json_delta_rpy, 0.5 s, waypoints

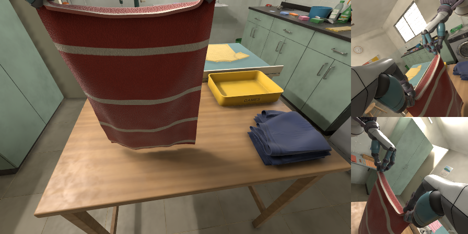R 569 -118 455, 26 26 -93, 67 65 37, 0, tips 21 47 154, 31 63 155, 4 59 153. L 568 123 453, 26 -26 -93, -65 66 -37, 0, tips 18 -44 153, 30 -61 155, 7 -63 155. Base. Head -10 42. Camera 258 -14 465, 73 -13 -67, -17 -99 0

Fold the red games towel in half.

{"right": {"position": {"x": -0.1, "y": 0.0, "z": 0.2}, "thumb": {"thumb_x": 5.2, "thumb_y": 39.3, "thumb_z": -18.1}, "index": {"index_x": -3.1, "index_y": -26.4, "index_z": -12.6}, "middle": {"middle_x": 2.8, "middle_y": -10.4, "middle_z": -6.0}}, "left": {"position": {"x": -0.5, "y": 0.5, "z": -0.1}, "rotation": {"roll": -0.1, "pitch": -0.1, "yaw": 0.0}, "thumb": {"thumb_x": 7.5, "thumb_y": -38.7, "thumb_z": -17.2}, "index": {"index_x": -2.3, "index_y": 24.6, "index_z": -12.7}, "middle": {"middle_x": 0.2, "middle_y": 13.5, "middle_z": -7.7}}, "base": {"forward": -71.5, "left": -4.1, "turn_left": -0.3}, "head": {"pan": -0.1, "tilt": 0.0}}
